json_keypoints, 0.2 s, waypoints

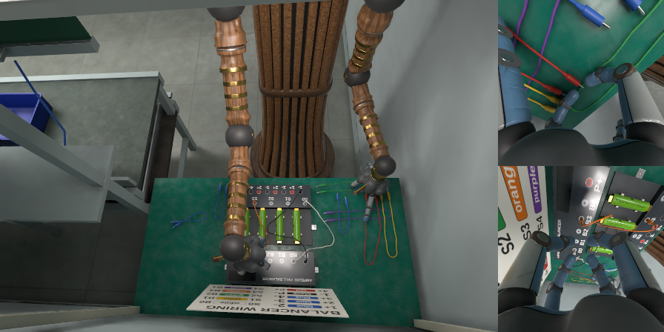R 796 -169 251, -4 15 -99, -84 54 11, 40, tips 0 -30 179, 30 0 179, 0 30 179, -29 0 179. L 452 337 9, 5 -2 -100, -16 -99 1, 25, tips 0 24 166, 143 0 160, 0 -20 164, -146 0 157. Base. Camera 935 -63 1466, -39 -11 -92, -4 99 -10
{"right": {"points": [800.4, -187.3, 369.5, 821.0, -185.5, 247.6, 771.1, -153.5, 254.2], "thumb": [0.0, -29.5, 178.6], "index": [29.7, -0.1, 179.1], "middle": [0.3, 29.7, 178.6], "ring": [-29.4, 0.1, 179.1]}, "left": {"points": [445.7, 338.9, 129.0, 448.4, 314.9, 9.3, 455.7, 359.2, 9.0], "thumb": [0.0, 24.2, 166.1], "index": [143.4, 0.1, 159.9], "middle": [-0.5, -20.3, 163.5], "ring": [-145.8, 0.0, 157.4]}, "base": [0.0, 0.0, 0.000]}

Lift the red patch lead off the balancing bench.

{"right": {"points": [800.4, -187.3, 369.5, 821.0, -185.5, 247.6, 771.2, -153.6, 254.2], "thumb": [0.0, -28.8, 178.6], "index": [29.2, 0.0, 179.0], "middle": [0.3, 29.4, 178.7], "ring": [-28.9, 0.3, 179.2]}, "left": {"points": [427.5, 341.8, 132.1, 430.2, 319.0, 12.4, 437.2, 361.3, 12.1], "thumb": [0.0, 21.4, 164.0], "index": [146.5, 0.1, 156.9], "middle": [0.0, -20.6, 163.0], "ring": [-145.6, 0.0, 157.6]}, "base": [0.1, 0.0, 0.000]}
